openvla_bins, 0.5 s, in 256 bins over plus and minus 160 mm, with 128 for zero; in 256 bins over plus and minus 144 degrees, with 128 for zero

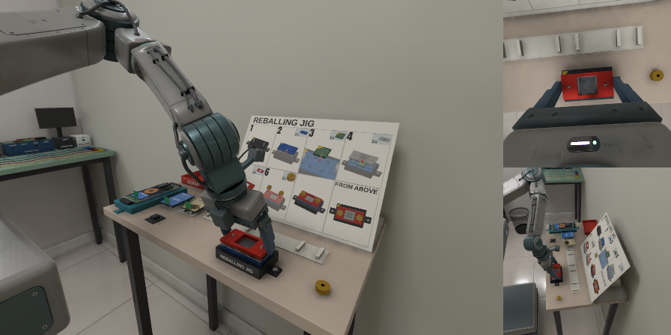R -10 140 480, 23 79 56, 81 16 -56, 99. Base. Camera 1118, 0 -96 -28

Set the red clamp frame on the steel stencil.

128 132 129 128 128 128 216 128 128 128
